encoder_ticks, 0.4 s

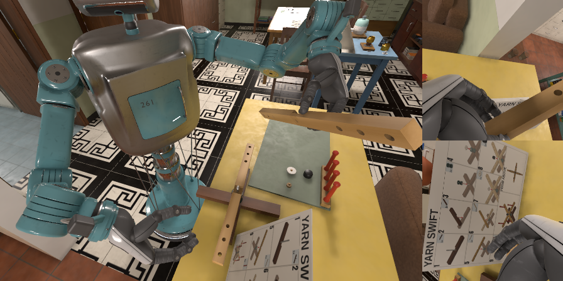R joints 50 30 -16 93 70 -82 112, 586 -157 289, 20 97 -13, 47 -21 -86, 51, tips 15 14 124, 21 80 125, 4 80 125. L joints 82 32 -37 82 75 -86 109, 610 136 429, 14 -93 -34, -65 -35 68, 24, tips 15 -27 124, 22 -66 125, 4 -67 125. Torso joints 364. Base. Camera 759 -207 678, -60 41 -69, 59 81 -4
2613,2385,1863,3103,2844,1111,3325,51,15,14,124,21,80,125,4,80,125,2985,2412,1623,2978,2904,1071,3292,24,15,-27,124,22,-66,125,4,-67,125,364,0,0,2048

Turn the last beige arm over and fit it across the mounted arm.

2612,2385,1863,3104,2845,1111,3325,51,15,14,124,21,80,125,4,80,125,2948,2285,1649,2866,2881,1215,3373,9,18,-55,114,21,-46,118,4,-56,120,364,0,0,2048
